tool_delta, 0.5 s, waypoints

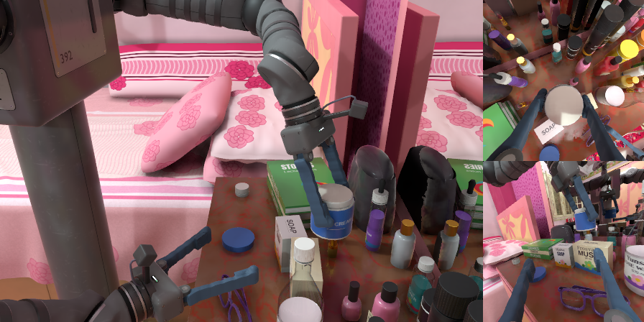R -33 498 596, 79 0 61, 61 -1 -79, 124. L 154 417 624, 33 91 -24, -59 0 -81, 70. Camera 598, -1 46 89, 100 1 0

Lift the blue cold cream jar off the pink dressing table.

L398587471492499519490
